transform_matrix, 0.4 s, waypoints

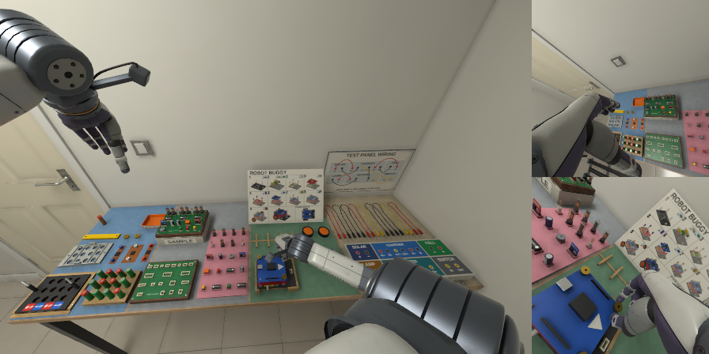R 417 -361 92, -1 -1 -100, 95 -31 0, 9, tips 14 30 124, 16 63 125, 7 44 65, -10 42 58, -22 41 53. L 613 -7 589, 0 0 -100, -100 0 0, 96, tips 15 12 123, 21 -106 124, 4 -106 125, -13 -107 122, -28 -104 102. Base. Camera 120 -53 788, 65 -50 -57, -61 -80 0
right matrix: 0.306 0.952 -0.006 0.417 0.952 -0.306 -0.013 -0.361 -0.014 -0.002 -1.000 0.092; gripper: 0.009; thumb: 0.014 0.030 0.124; index: 0.016 0.063 0.125; middle: 0.007 0.044 0.065; ring: -0.010 0.042 0.058; little: -0.022 0.041 0.053
left matrix: 0.001 -1.000 0.000 0.613 -1.000 -0.001 -0.001 -0.007 0.001 0.000 -1.000 0.589; gripper: 0.096; thumb: 0.015 0.012 0.123; index: 0.021 -0.106 0.124; middle: 0.004 -0.106 0.125; ring: -0.013 -0.107 0.122; little: -0.028 -0.104 0.102
base: 0.000 0.000 0.000

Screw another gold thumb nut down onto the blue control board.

right matrix: -0.414 0.910 -0.007 0.416 0.910 0.414 -0.002 -0.360 0.001 -0.007 -1.000 0.092; gripper: 0.004; thumb: 0.015 0.036 0.124; index: 0.016 0.065 0.126; middle: 0.006 0.043 0.074; ring: -0.010 0.040 0.066; little: -0.022 0.040 0.060
left matrix: 0.001 -1.000 -0.001 0.613 -1.000 -0.001 -0.001 -0.008 0.001 0.001 -1.000 0.589
